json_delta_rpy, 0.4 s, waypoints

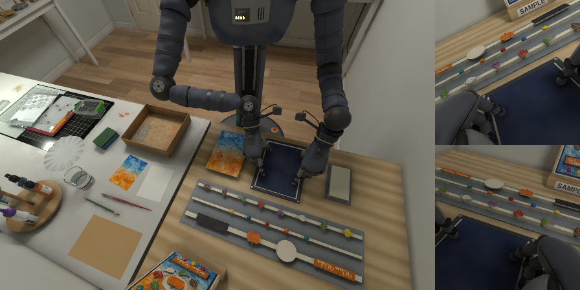R 468 72 15, 11 44 -89, 97 -26 -1, 66, tips 16 -8 124, 16 102 125, 6 44 74, -10 41 66, -22 39 59. L 499 182 15, -7 -23 -97, -97 26 1, 67, tips 15 8 124, 15 -102 125, 6 -44 75, -10 -40 66, -22 -39 59. Base. Camera 851 1 705, -54 -15 -83, -10 99 -11

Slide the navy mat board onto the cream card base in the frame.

{"right": {"position": {"x": 0.0, "y": -0.5, "z": 3.8}, "rotation": {"roll": -0.4, "pitch": 0.2, "yaw": -0.1}, "thumb": {"thumb_x": -1.1, "thumb_y": 0.3, "thumb_z": 0.0}, "index": {"index_x": -0.7, "index_y": -0.9, "index_z": -0.3}, "middle": {"middle_x": 0.0, "middle_y": -0.4, "middle_z": 0.4}, "ring": {"ring_x": 0.0, "ring_y": 0.1, "ring_z": 0.2}, "little": {"little_x": 0.2, "little_y": 0.0, "little_z": 0.0}}, "left": {"position": {"x": -0.4, "y": -0.3, "z": 5.5}, "rotation": {"roll": 0.1, "pitch": 0.6, "yaw": -0.1}, "grip": 0.68, "thumb": {"thumb_x": 0.2, "thumb_y": -0.7, "thumb_z": 0.6}, "index": {"index_x": 0.2, "index_y": 1.4, "index_z": 0.0}, "middle": {"middle_x": 0.0, "middle_y": 0.0, "middle_z": 0.1}, "little": {"little_x": 0.5, "little_y": 0.0, "little_z": -0.9}}, "base": {"forward": 0.0, "left": 0.0, "turn_left": 0.1}}
